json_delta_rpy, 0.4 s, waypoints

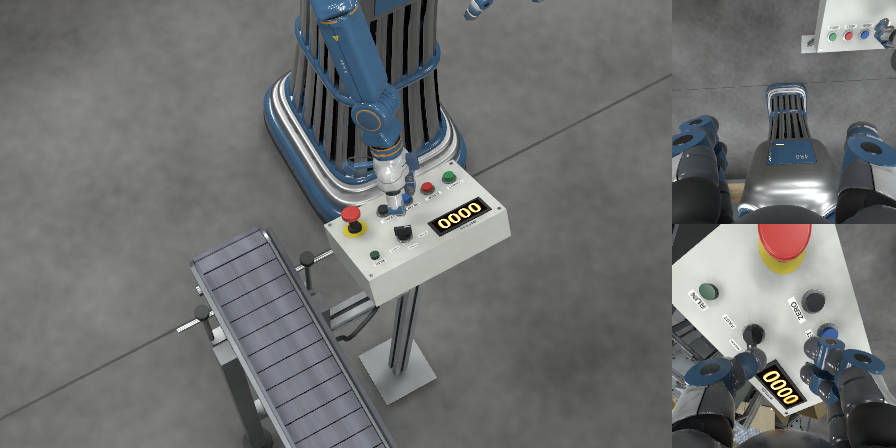R 595 -278 139, 43 2 -90, -76 55 -35, 33, tips 0 -28 116, 15 27 117, -15 27 117. L 448 12 401, 0 0 -100, 0 -100 0, 115, tips 0 72 116, 15 -71 117, -15 -71 117. Camera 1276 -778 1913, -36 19 -91, 48 88 -1

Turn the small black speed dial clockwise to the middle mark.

{"right": {"position": {"x": 41.6, "y": -21.1, "z": -9.5}, "rotation": {"roll": -2.5, "pitch": -2.0, "yaw": 2.3}, "grip": 0.19, "thumb": {"thumb_x": 0.0, "thumb_y": 4.6, "thumb_z": 0.6}, "index": {"index_x": 0.0, "index_y": -5.5, "index_z": 0.7}, "middle": {"middle_x": 0.0, "middle_y": -5.5, "middle_z": 0.7}}, "left": {"position": {"x": -0.5, "y": 1.1, "z": 0.1}}}
